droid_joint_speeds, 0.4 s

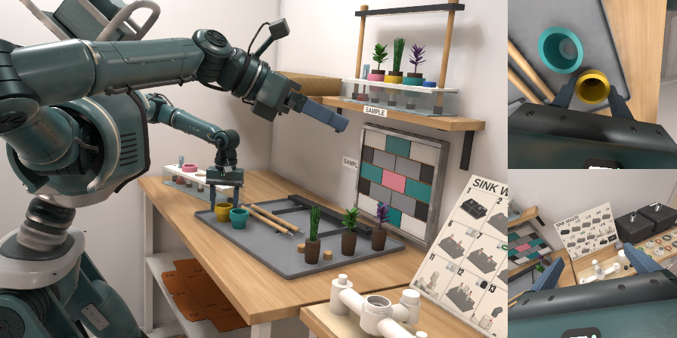R joints 2 112 25 128 -107 49 -123, 480 -304 424, 91 7 -40, 8 -100 0, 110. L joints 67 83 -82 121 -100 78 119, 346 365 50, 0 0 -100, -99 17 0, 57. Torso joints 358. Base. Camera 300 -1046 517, 9 97 -24, 100 -8 5

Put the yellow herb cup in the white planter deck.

[0.00, 0.00, 0.00, 0.00, 0.00, 0.00, 0.00, 0.00, 0.08, 0.15, 0.10, 0.04, 0.14, 0.13, -0.12, 0.53, 0.000, 0.000, 0.000, 0.000]
